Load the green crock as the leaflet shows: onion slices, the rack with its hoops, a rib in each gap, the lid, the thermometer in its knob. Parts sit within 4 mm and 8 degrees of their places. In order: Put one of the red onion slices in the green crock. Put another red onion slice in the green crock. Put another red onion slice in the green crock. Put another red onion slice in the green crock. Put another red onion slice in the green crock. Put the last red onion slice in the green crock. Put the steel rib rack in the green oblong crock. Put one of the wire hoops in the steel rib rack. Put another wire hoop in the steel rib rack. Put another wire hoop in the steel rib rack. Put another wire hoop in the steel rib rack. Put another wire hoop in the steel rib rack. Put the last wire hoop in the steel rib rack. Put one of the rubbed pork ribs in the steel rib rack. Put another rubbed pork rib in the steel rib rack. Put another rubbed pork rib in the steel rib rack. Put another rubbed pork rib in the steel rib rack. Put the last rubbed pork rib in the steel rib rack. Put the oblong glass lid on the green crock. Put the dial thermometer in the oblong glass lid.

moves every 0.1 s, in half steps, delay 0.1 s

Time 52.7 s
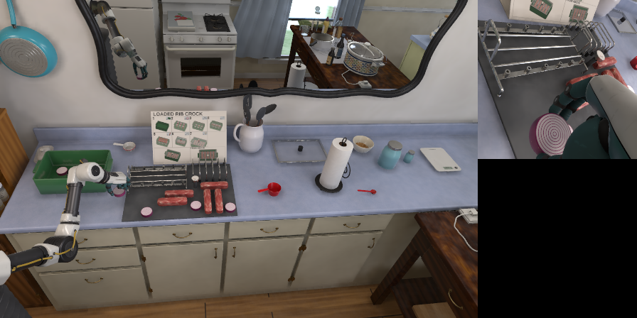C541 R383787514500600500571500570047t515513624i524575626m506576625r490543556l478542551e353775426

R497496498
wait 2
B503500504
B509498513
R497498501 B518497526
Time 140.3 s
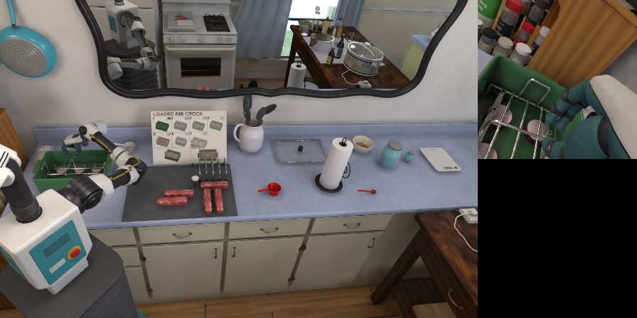C541 R313785567473596492404473501014t515532624i524561625m506561625r490540566l479539559e403758517

R537496516503484502500
hold
R502496497
hold
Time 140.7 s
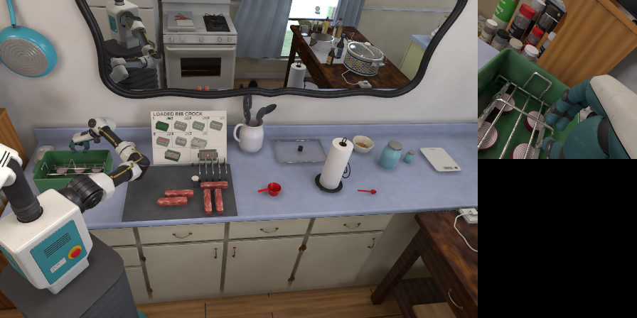C541 R319784571472596491405472491014t515532624i524561625m506561625r490540566l479539559e406753519

hold
hold
hold
R500498500
hold
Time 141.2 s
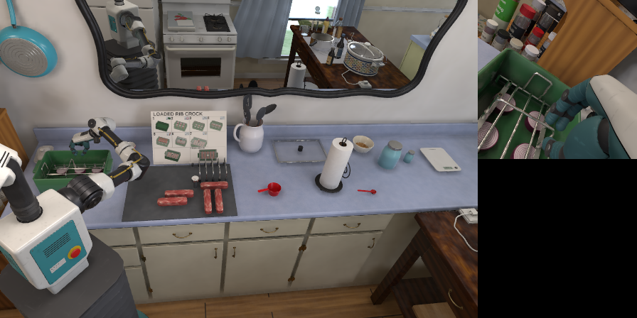C541 R319784571473596491404472491014t515532624i524561625m506561625r490540566l479539559e406753519

hold
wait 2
B498499499
B496496499
B492493498
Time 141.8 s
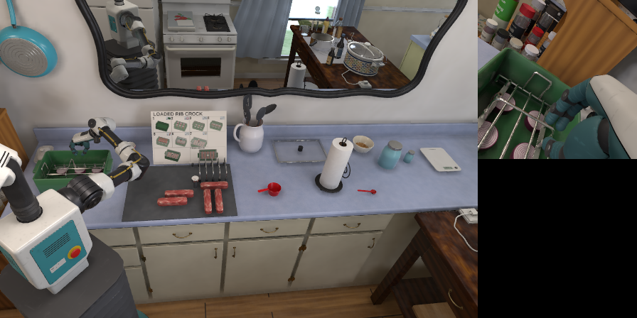C541 R319784571473596491404472491014t515532624i524561625m506561625r490540566l479539559e406753518

B489490497
B486488496
B483486495
B480483494
